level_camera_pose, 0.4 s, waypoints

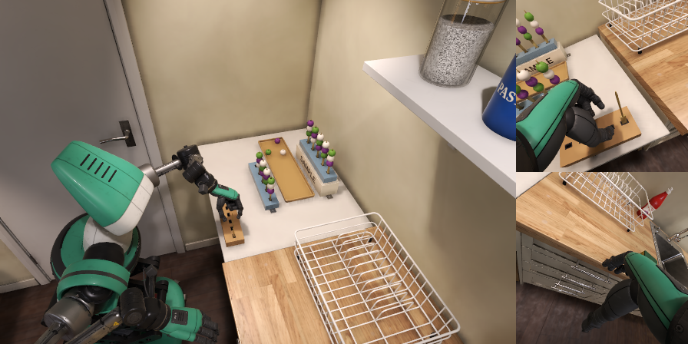R -172 896 354, 0 100 0, 100 0 8, 96, tips 15 -12 123, 21 106 124, 4 106 125, -13 107 122, -28 104 102. L -94 920 768, 9 94 -33, -97 0 -25, 21, tips 15 -22 125, 15 -72 125, 6 -43 74, -10 -40 66, -22 -39 59. Base. Camera 988, 0 67 74, 100 0 0
R457724338500600500600500508096t500500500i500500500m500500500r500500500l500500500 L477730442509594467403500475021t500500500i500500500m500500500r500500500l500500500 B500500500

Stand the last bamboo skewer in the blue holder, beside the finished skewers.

L477732440509594467403500475015t500495500i500505500m500500499
